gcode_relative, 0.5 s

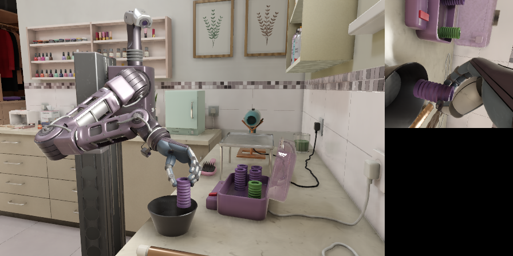R 277 -496 117, 13 -72 -68, 98 18 0, 27, tips 13 20 104, 17 60 105, 3 60 105, -10 55 103, -24 56 92. Camera 320 -1106 339, -3 99 -15, 100 3 0

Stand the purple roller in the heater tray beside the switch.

G91 G1 X83.3 Y58.2 Z19.4 A0.0 B0.2 C16.0 S12.3
